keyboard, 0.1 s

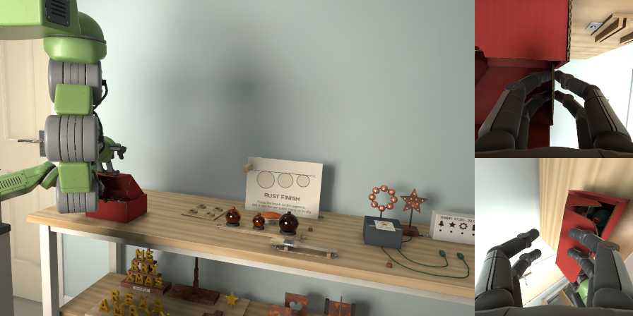R -450 254 1312, 9 59 80, -6 81 -59, 44, tips 19 -30 147, 18 30 147, -18 30 147, -18 -30 146. L -550 361 1375, 25 35 90, -96 1 27, 0, tips 18 6 147, 18 -8 146, -18 -8 146, -18 6 146. Base. Camera 477, 1 16 99, 100 -5 0

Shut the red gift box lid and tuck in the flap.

L> index 0 -1 0
